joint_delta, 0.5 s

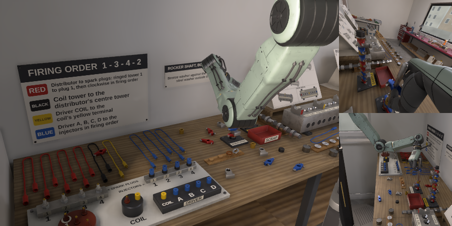R joints 43 32 78 -44 -108 110, 421 -521 992, 11 -31 -94, -94 -33 0, 9, tips 22 36 129, 24 73 131, 8 54 76, -13 52 68. Torso joints 734. Base. Camera -68 649 1501, 55 -72 -41, -79 -61 2

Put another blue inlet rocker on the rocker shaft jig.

R500582221548522782491t501506498i501493497m500499500r500500500 B500500500
